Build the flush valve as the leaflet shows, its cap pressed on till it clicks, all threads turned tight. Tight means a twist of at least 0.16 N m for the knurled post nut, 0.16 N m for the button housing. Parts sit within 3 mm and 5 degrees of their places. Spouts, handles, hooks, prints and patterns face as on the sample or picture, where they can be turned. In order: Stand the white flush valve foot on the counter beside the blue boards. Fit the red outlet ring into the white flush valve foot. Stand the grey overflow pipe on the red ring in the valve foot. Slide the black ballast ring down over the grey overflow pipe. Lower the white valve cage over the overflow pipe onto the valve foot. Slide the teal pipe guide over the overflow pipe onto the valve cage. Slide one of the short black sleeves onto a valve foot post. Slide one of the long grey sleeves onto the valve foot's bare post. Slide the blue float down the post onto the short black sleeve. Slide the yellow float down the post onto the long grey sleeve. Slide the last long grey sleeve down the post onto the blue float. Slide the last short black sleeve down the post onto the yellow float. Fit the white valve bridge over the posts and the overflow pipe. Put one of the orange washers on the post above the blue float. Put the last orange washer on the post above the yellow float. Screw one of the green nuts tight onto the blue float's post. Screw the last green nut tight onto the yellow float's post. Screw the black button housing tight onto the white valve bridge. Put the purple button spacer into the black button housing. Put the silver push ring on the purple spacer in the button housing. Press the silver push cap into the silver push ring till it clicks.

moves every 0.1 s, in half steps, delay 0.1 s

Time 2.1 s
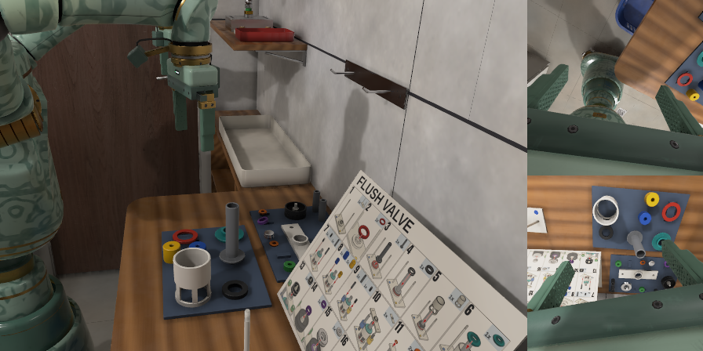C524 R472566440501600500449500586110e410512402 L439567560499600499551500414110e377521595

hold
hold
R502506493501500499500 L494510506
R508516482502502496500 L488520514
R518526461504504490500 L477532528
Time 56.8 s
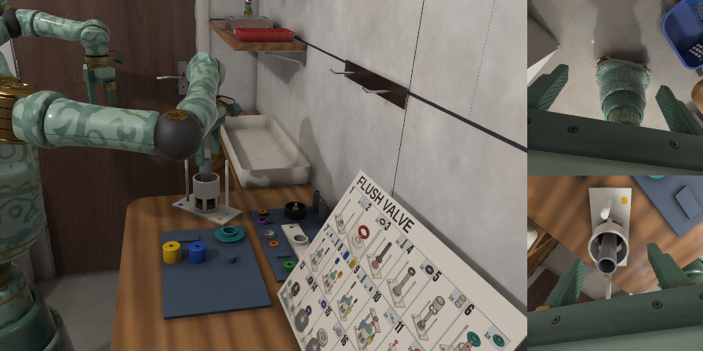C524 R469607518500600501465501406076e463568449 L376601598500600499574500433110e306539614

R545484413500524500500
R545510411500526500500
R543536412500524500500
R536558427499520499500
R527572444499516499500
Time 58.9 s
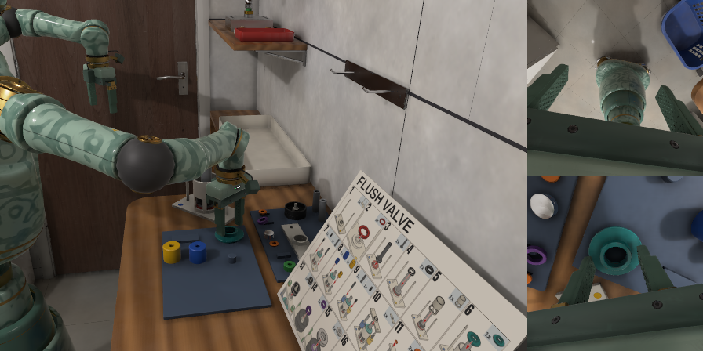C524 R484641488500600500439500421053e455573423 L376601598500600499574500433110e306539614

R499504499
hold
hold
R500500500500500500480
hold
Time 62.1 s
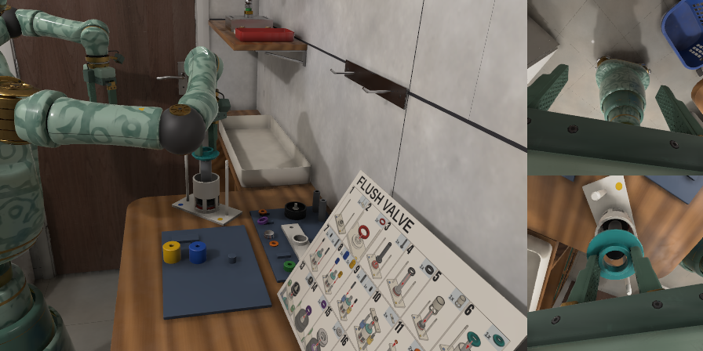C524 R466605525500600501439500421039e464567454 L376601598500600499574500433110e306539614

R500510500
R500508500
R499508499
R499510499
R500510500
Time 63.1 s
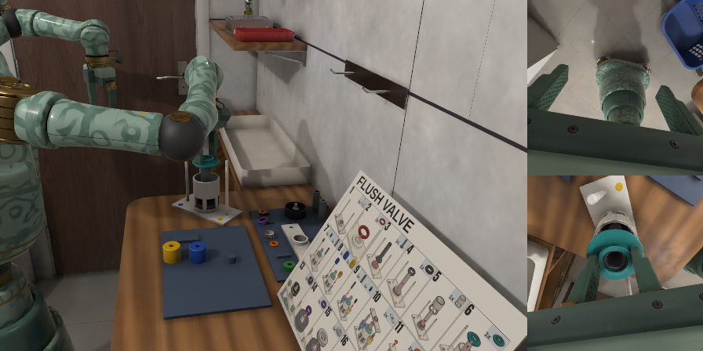C524 R466611525500600501439500421039e464571454 L376601598500600499574500433110e306539614

R500510500
R499510499
R499508499
R499508499
R500510500
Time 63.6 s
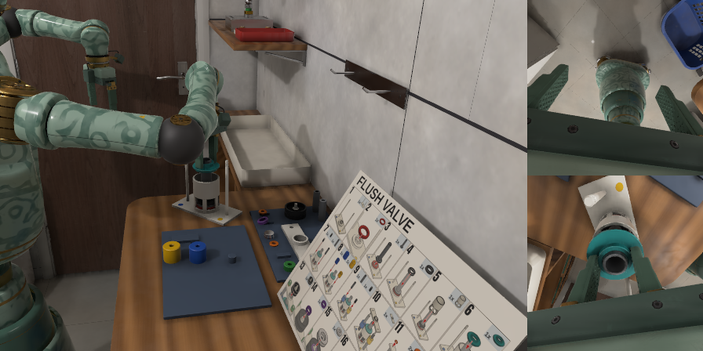C524 R466614525500600501439500421039e463572453 L376601598500600499574500433110e306539614

R500510500
R500508500
R499508499
R497510500
R499510499
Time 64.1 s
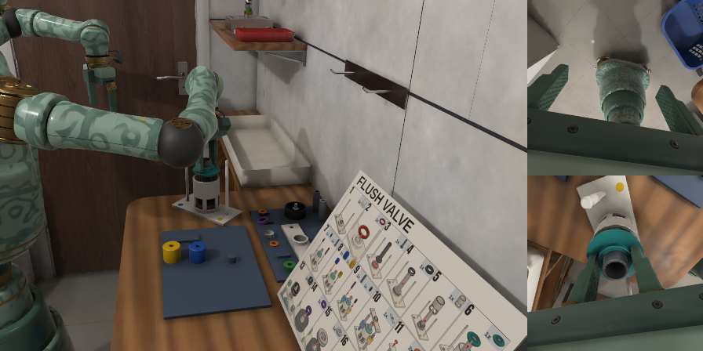C524 R466617525500600501439500421039e463574453 L376601598500600499574500433110e306539614

R500510500
R500508500
R499508499
R499510499
R499510499
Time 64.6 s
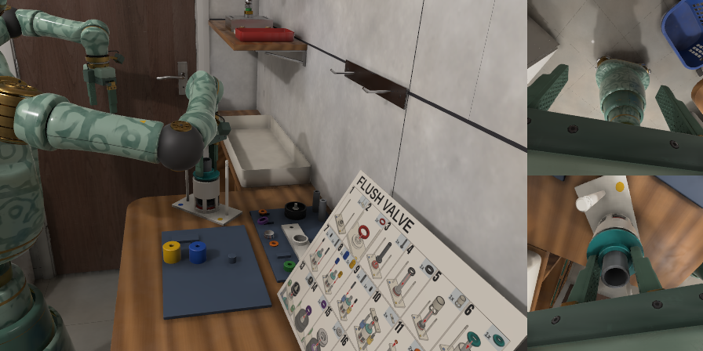C524 R466620525500600501439500421039e463576453 L376601598500600499574500433110e306539614

R500508500
R500504500
hold
hold
R499500499500500500510
R499500499500500500508
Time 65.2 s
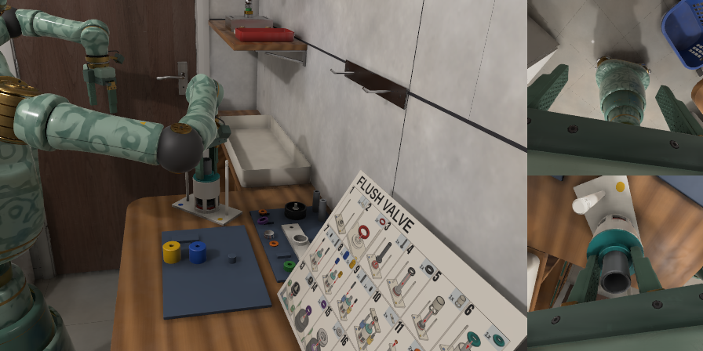C524 R466621525500600501439500421040e463576453 L376601598500600499574500433110e306539614

hold
hold
R500492500
R500484500
R499472499
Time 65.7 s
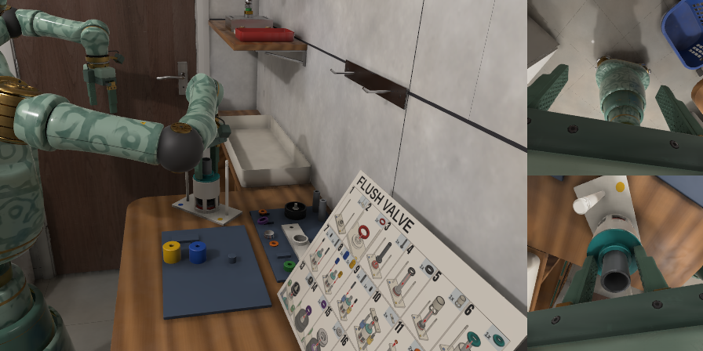C524 R466621525500600501439500421047e463576453 L376601598500600499574500433110e306539614

R499460499
R502454496499500499500
R509450492
R525452479496498496500
R543460461495498491500
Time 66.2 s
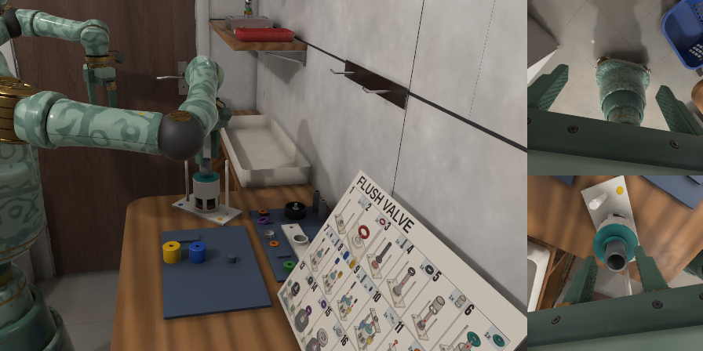C524 R467609523501600500439500420047e464570453 L376601598500600499574500433110e306539614

R558468448492500488500
R568478441489500486500
R572490439489500486485
R571504438489500486500
R572516437489500486500
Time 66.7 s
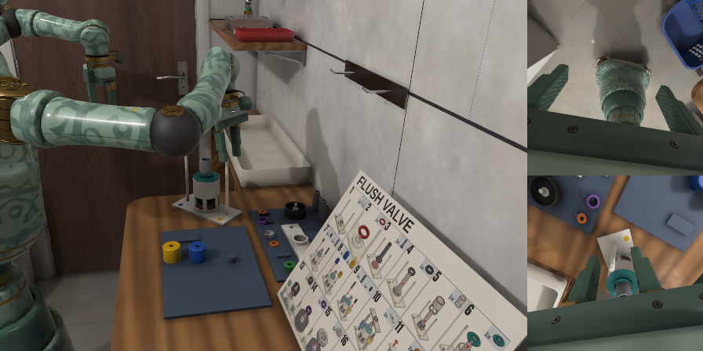C524 R485603509512599491440501420032e463565446 L376601598500600499574500433110e306539614

R572524437489500486500
R572530437489500483500
R574534438489500483500
R574536438490500484500
R572538437490498484500
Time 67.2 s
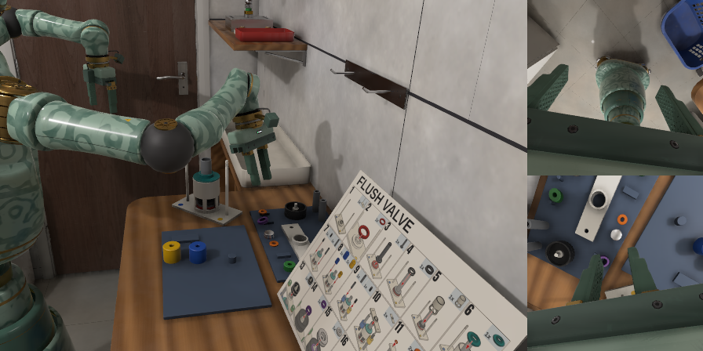C524 R507612490527594481440501420032e460570436 L376601598500600499574500433110e306539614

R572540437489498483500
R572540439489500483500
R572540439489500486500
R574540438489498486500
R574538438490498484500
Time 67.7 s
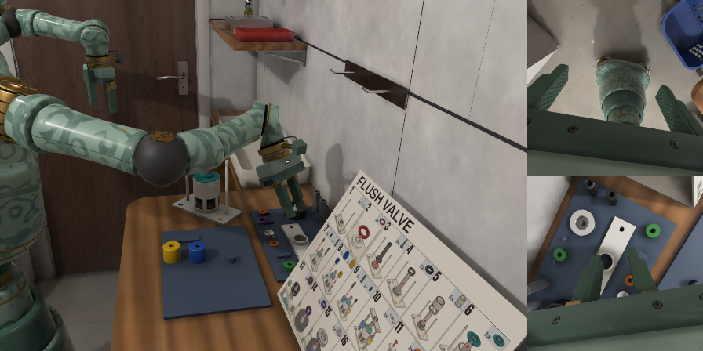C524 R525622474538588472440500420032e459574433 L376601598500600499574500433110e306539614

R572534439491498481500
R565532446490500484500
R552530456493500487500
R536524471496498490500
R522514482497498494500
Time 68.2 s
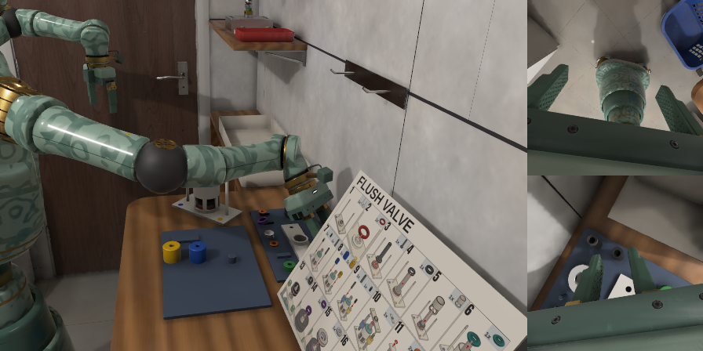C524 R542632459549580465441501420032e459578434 L376601598500600499574500433110e306539614

R510506493
hold
hold
hold
hold
R500506500
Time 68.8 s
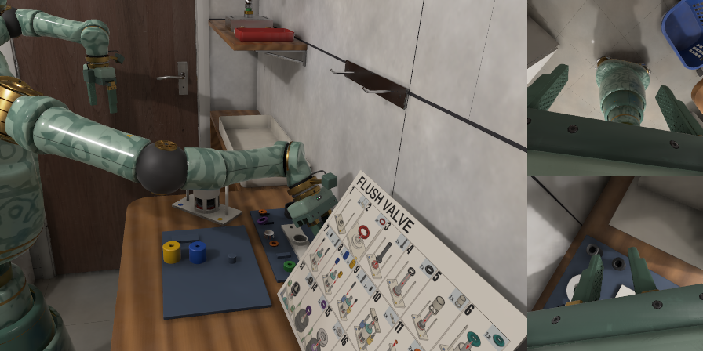C524 R544633458550579465441501419032e459579435 L376601598500600499574500433110e306539614

R500514500
R500524500
R500530500
R499524499499500499500
R497512500
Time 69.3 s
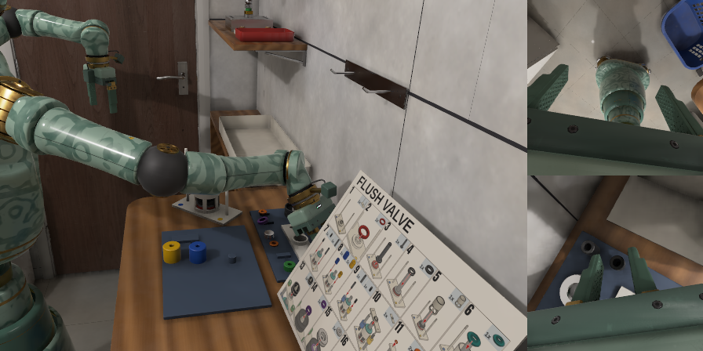C524 R544639458550579464441501419032e459581436 L376601598500600499574500433110e306539614

hold
R500500500
R500500500500500500481
hold
hold
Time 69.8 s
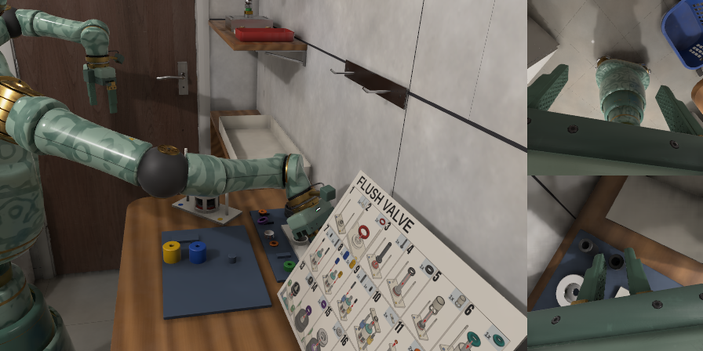C524 R544640458550579464441501419017e459581437 L376601598500600499574500433110e306539614

hold
R500496500
R500492500500500500494
R499484499
R499476499
R497468500
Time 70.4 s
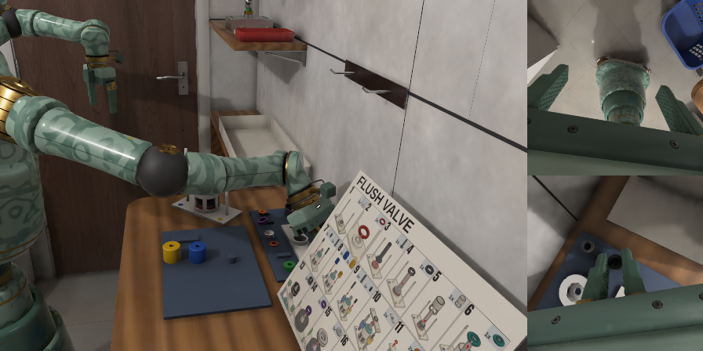C524 R544637458550579464441501419017e459580436 L376601598500600499574500433110e306539614

R493464504
R484460512500498500500
R464458529500494500500
R445456544500490500500
R431456555501488501500
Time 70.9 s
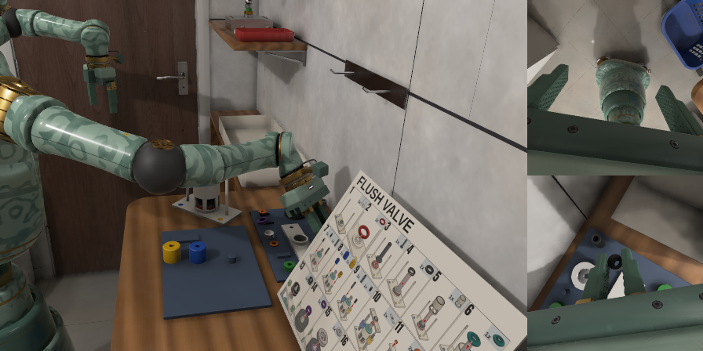C524 R538627463552578466444501417017e458577432 L376601598499600499574500433110e306539614

R424456562501488501500e498480486
R422456563500488500500e500482494
R422456563499488501500
R422458563500488503500
R422456566501486501500
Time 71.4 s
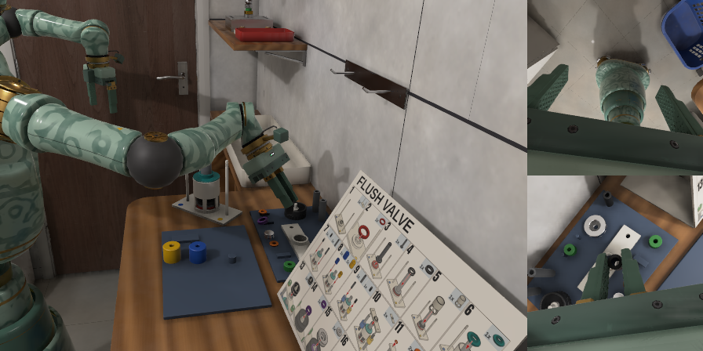C524 R518615480556578472454501411017e457573429 L376601598499600499574500433110e306539614

R421458565500486500500
R421458565499488501500
R422460566499488501500
R422462566499486501500
R421464565500486500500
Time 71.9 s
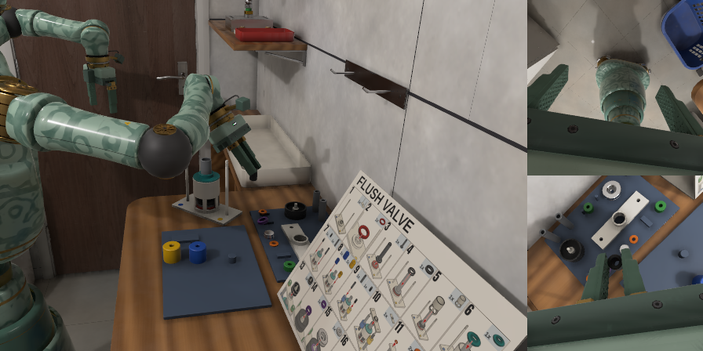C524 R494603499559578480467501406017e461570438 L376601598499600499574500433110e306539614

R419468566501486501500e514454558
R419478566500486503500e513438560
R421486565499488501500e508432564
R421492565500488500500e503436569
R421496565501486501500e495448579
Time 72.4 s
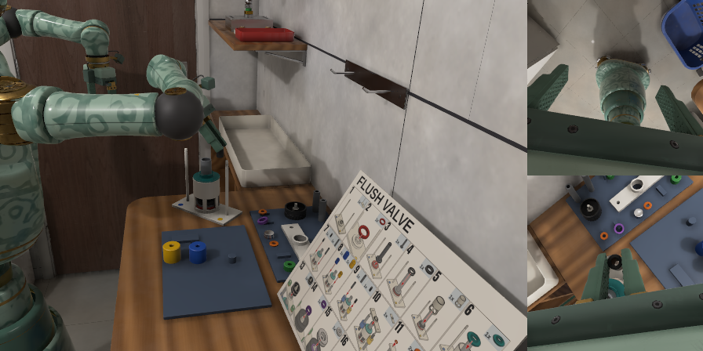C524 R475598515561578487478501402017e464559451 L376601598499600499574500433110e306539614

R421502565500486503500e494466580
R424504562501488501500e490478582
R436506552500490500500
R450506540500492500500
R468504525501494501500
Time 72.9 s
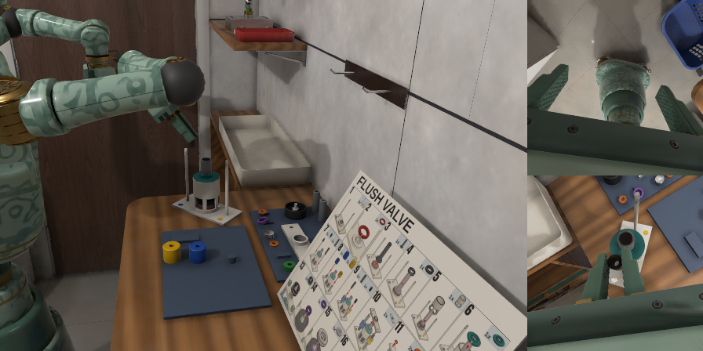C524 R455599532562579494490501401017e461549476 L376601598500600499574500433110e306539614

R483502514501496501500
R493502504
hold
hold
hold
R500502500
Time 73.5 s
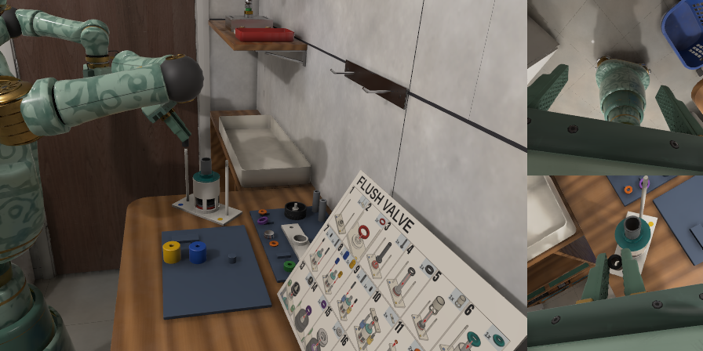C524 R452599534561579496491501400017e460549478 L376601598500600499574500433110e306539614

R500506500
R500508497
R500510497
R500510500
R500508500
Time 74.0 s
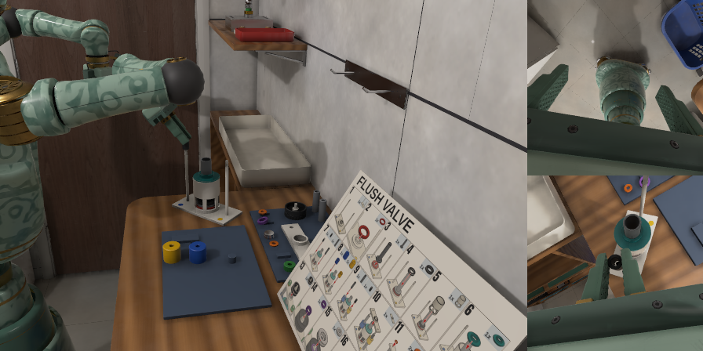C524 R453602534561579495491501400017e460550478 L376601598500600499574500433110e306539614

R499506499
hold
hold
hold
R500506500
R500516500
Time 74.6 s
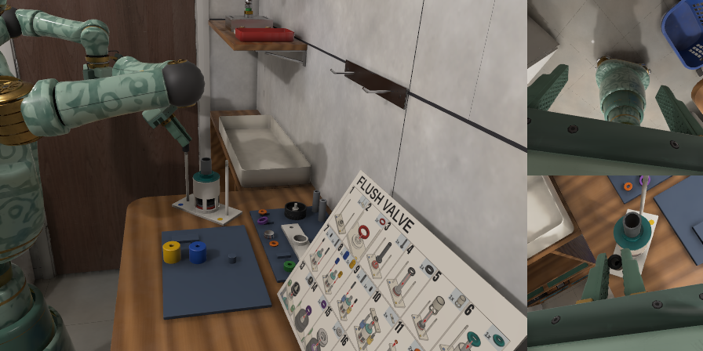C524 R453603534561579496491501400017e461551478 L376601598500600499574500433110e306539614

R500532500
R499546499
R499554499e503548506
R499554499e503550503
R500552500e500544503
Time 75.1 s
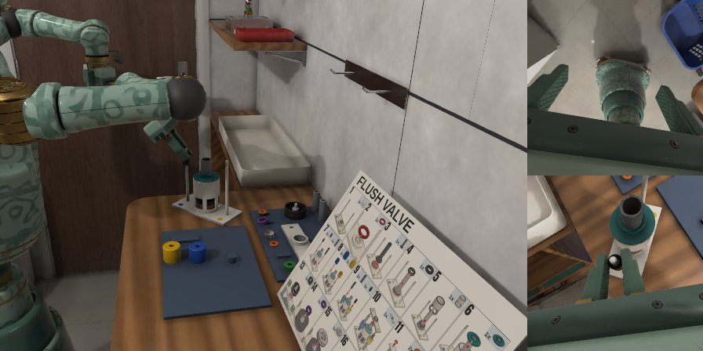C524 R453614534561579495491501400017e461559479 L376601598500600499574500433110e306539614

R500552500e499542501
R499552499e499546499
R499552499
R499552499
R499552499
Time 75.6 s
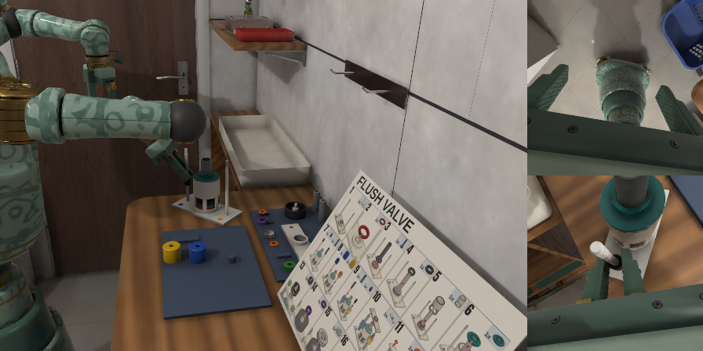C524 R453629534561579495491501400017e461571479 L376601598500600499574500433110e306539614

R500546500
R500538500
R499526499
R499514499
hold
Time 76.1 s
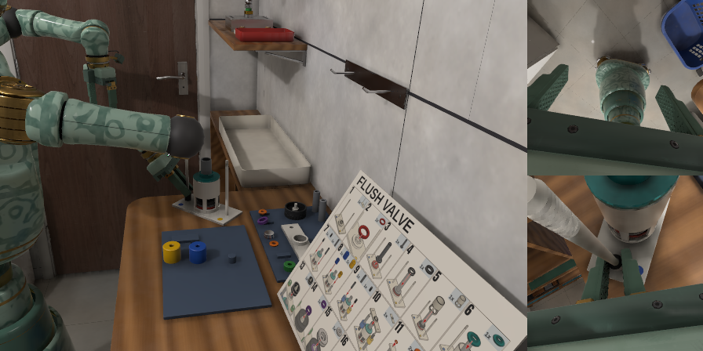C524 R453639534561579495491501400017e460580479 L376601598500600499574500433110e306539614

R499500499
hold
hold
R500500500500500500510
R500498500500500500508
R499496499
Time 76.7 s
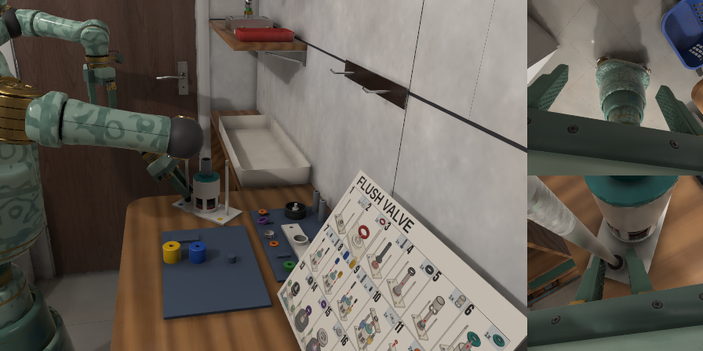C524 R453640534561579495491501400027e460580479 L376601598500600499574500433110e306539614

R499484499
R500470500
R500452500
R499438499
R500426500
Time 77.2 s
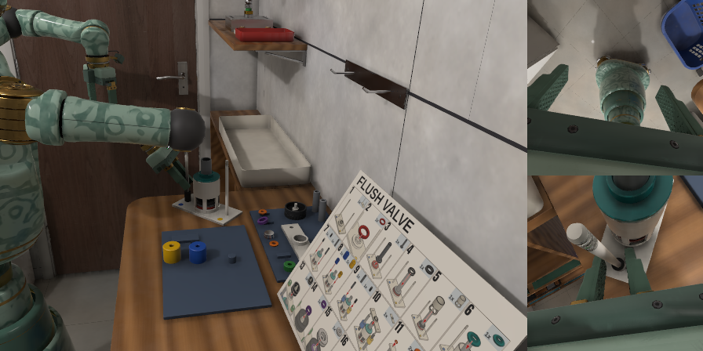C524 R453632534561579496491501400025e460575479 L376601598500600499574500433110e306539614

R500420500
R499418499e501440499
R500420500e499444499
R507426499500498500500
R518432496
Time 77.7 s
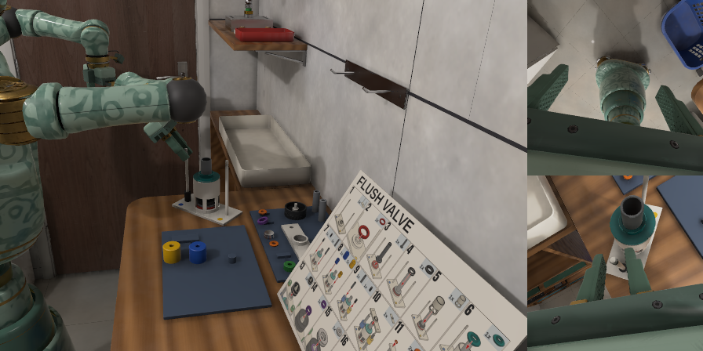C524 R453608534561579496492501400025e461557478 L376601598500600499574500433110e306539614

R540446490500494500500
R558462486500488500500
R574480482500486500500
R584490481499486499507
R585500479499484499500
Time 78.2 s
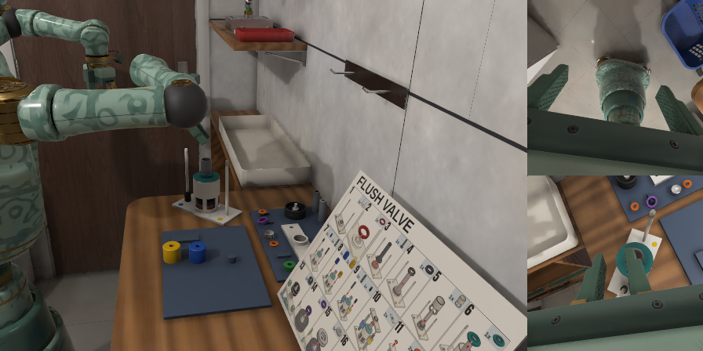C524 R470599530561579502502501400032e464561462 L376601598500600499574500433110e306539614

R584508481500484497500
R585514479501484499500
R585520479501484499500
R584526481501484499500
R582532482501484499500
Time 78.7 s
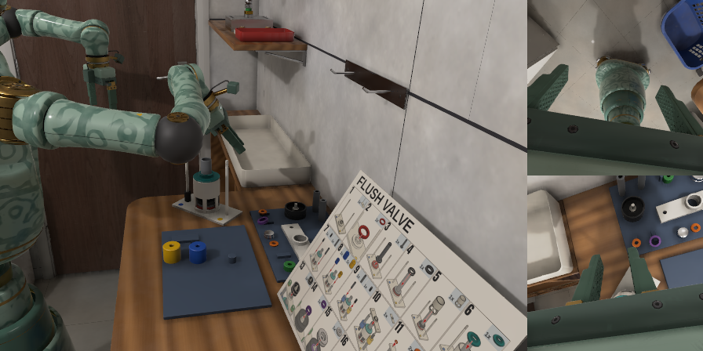C524 R491603525560579510516501401032e463570449 L376601598500600499574500433110e306539614

R584534481501484499500
R584534481500484500500
R582536482500484500500
R582536482501484499500
R582536482501484499500
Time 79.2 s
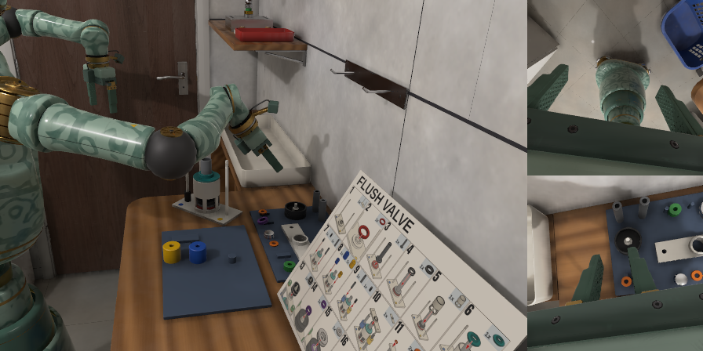C524 R514612520558579518530500405032e461574441 L376601598500600499574500433110e306539614

R582536482501482499500
R584536484501482499500
R581534484501484499500
R567528486501488499500
R550524488501490499500
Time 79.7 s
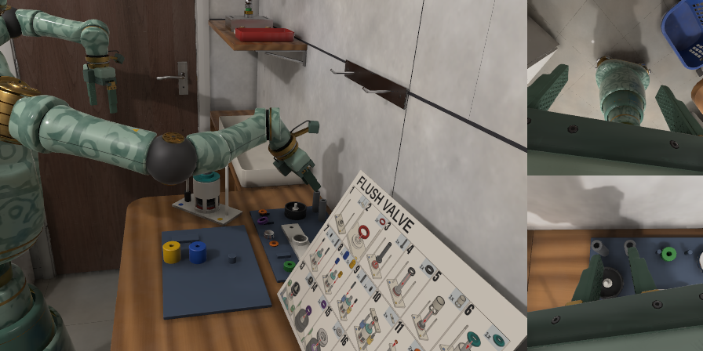C524 R537622514555579527544501410032e461577442 L376601598500600499574500433110e306539614

R531518495
R516510499
R504504502500498500500
hold
hold
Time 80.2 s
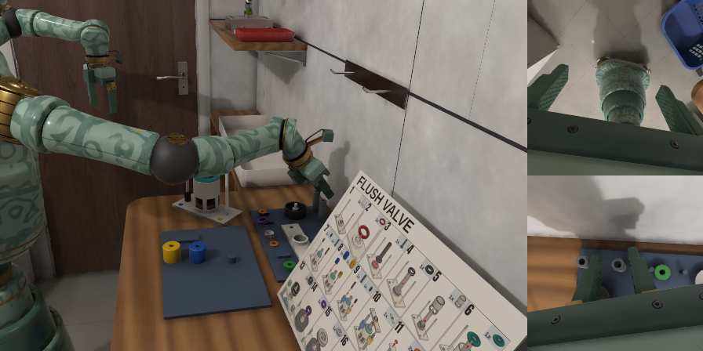C524 R543625513554579530548501412032e461579446 L376601598500600499574500433110e306539614

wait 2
R500506500
R500516500
R499528499
R499534499
R497528500
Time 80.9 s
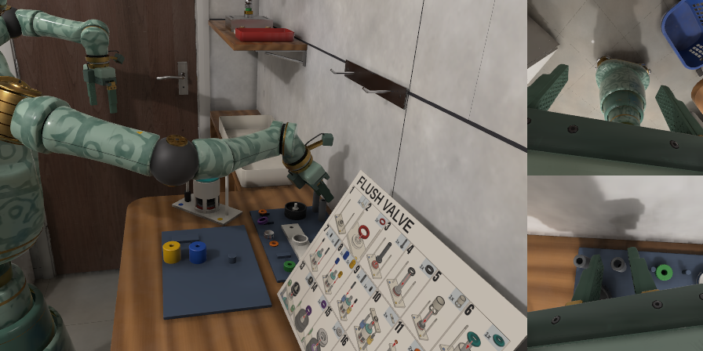C524 R543629513554579530548501412032e461580447 L376601598500600499574500433110e306539614

R497514500
R499506499
hold
hold
R500498500500500500481
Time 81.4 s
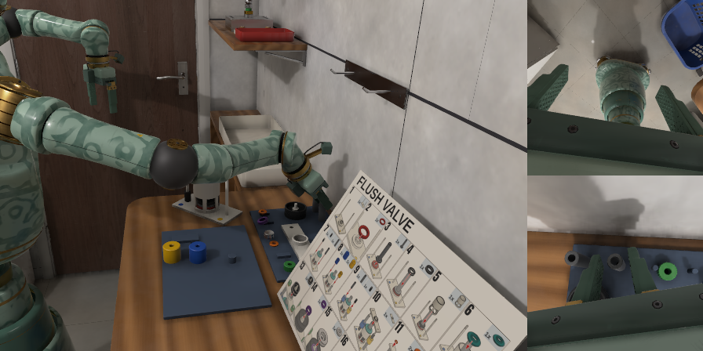C524 R543633513554579530548501412032e461582447 L376601598500600499574500433110e306539614

hold
hold
hold
R499498499
R499490499500500500494
R499482499
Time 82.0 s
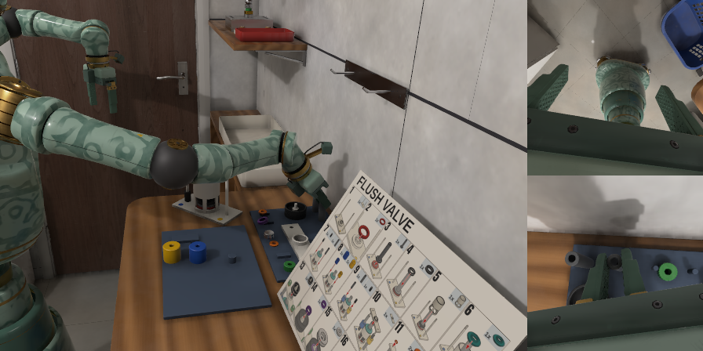C524 R543633513554579530548501412017e461582447 L376601598500600499574500433110e306539614

R499472501
R497464500
R492456500500498500500
R482454501500496500500
R460450502500492500500
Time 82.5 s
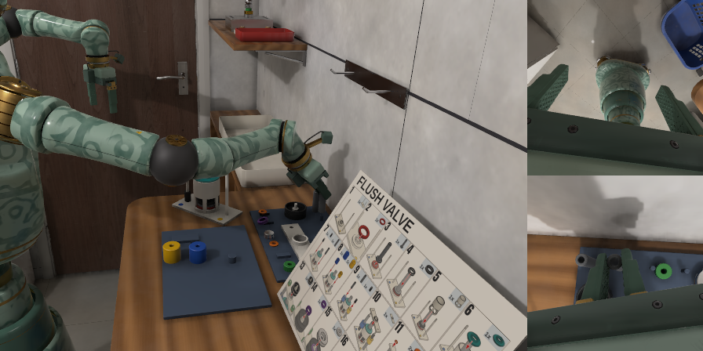C524 R542625513554579530548501412017e461579446 L376601598500600499574500433110e306539614

R439448503500486500500
R425448502501482501500
R418450504501480501500
R416450505500478500500
R415448506499478501500
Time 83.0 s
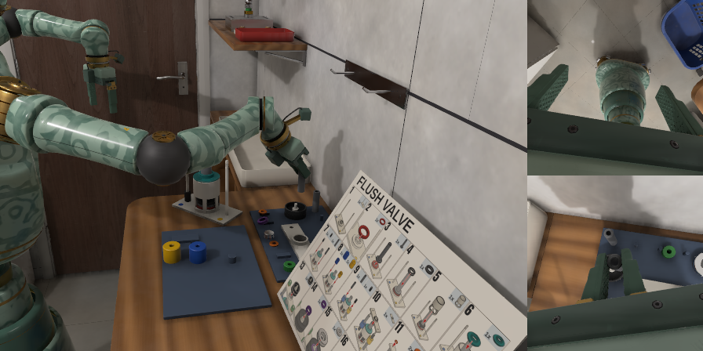C524 R526611514550578537559500419017e459573433 L376601598499600499574500433110e306539614

R414448505500478503500
R414452505500478503500
R414454505501478501500
R414456505500480500500
R414462505499480501500
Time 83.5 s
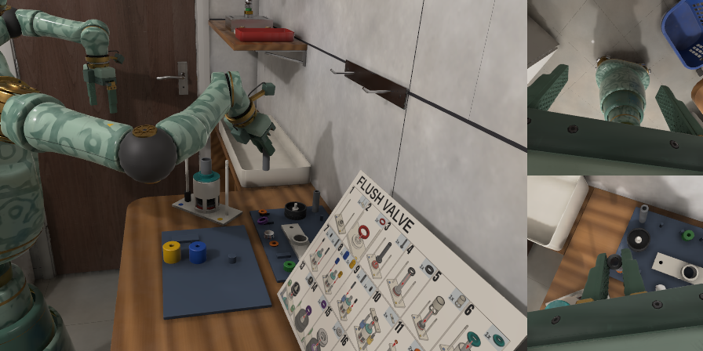C524 R503598515542578546574500433017e455568423 L376601598499600499574500433110e306539614

R416470505500478503500
R429484504500482503500
R445494503500486500500
R463502502500490500500
R482506501
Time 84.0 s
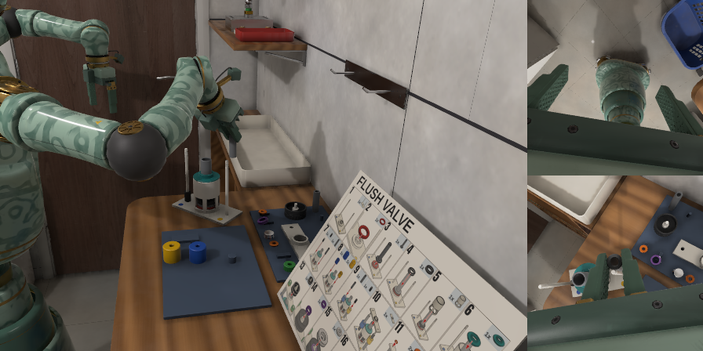C524 R482592517534578552584500447017e453565418 L376601598500600499574500433110e306539614

R492504500
hold
hold
hold
R500502500
R500506500499500501500
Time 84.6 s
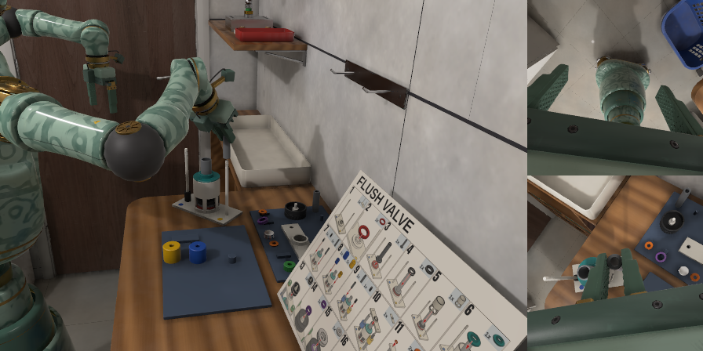C524 R481593517533578553585500447017e452565418 L376601598500600499574500433110e306539614

R499508501
R499510501
R500510500
R500508497
R499506499
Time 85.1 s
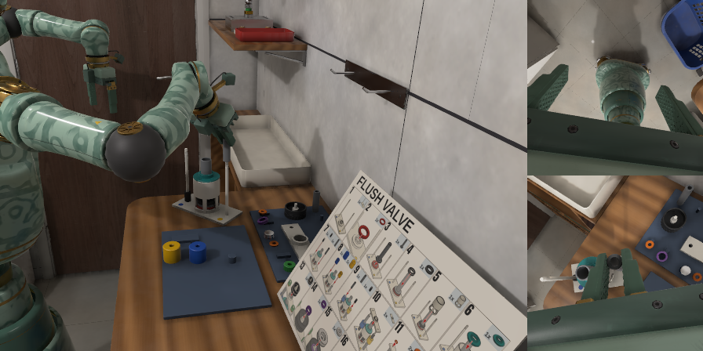C524 R481595517532579552585500447017e452565418 L376601598500600499574500433110e306539614

hold
hold
R500500500
hold
R499504499
R499510499
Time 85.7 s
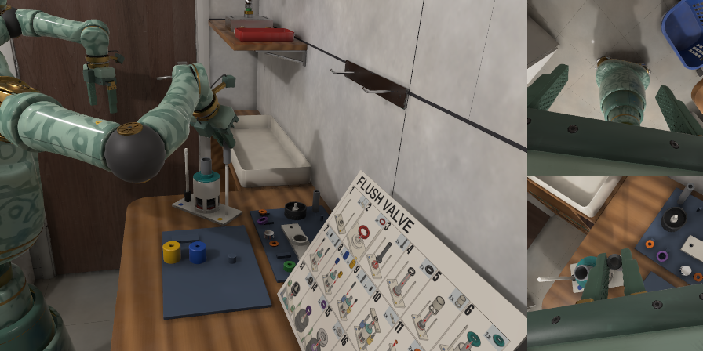C524 R481596517532579552585500447017e453565418 L376601598500600499574500433110e306539614

R499522499
R500538500
R500550500
R499554499
R499552499
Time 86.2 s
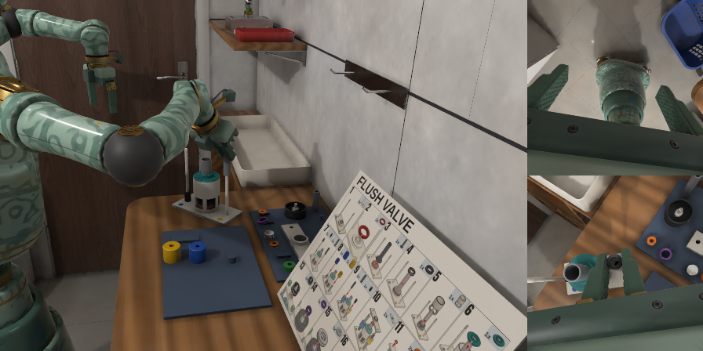C524 R481606517532579552585500447017e452566417 L376601598500600499574500433110e306539614

R499552499
R497554500
R500552500
R500552500
R499552499
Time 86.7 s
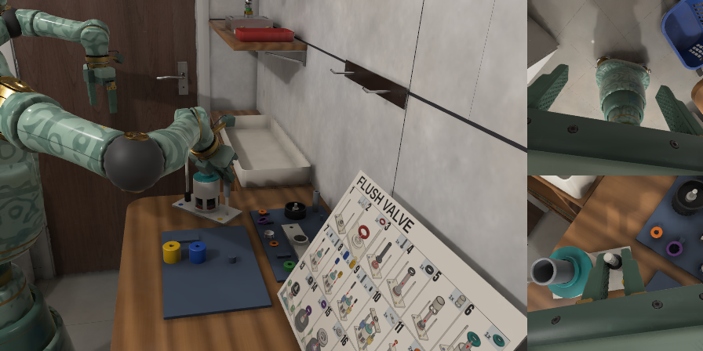C524 R481621517532579552585500447017e452569417 L376601598500600499574500433110e306539614

R499550499
R499542499
R500530500
R500518500
R499508499
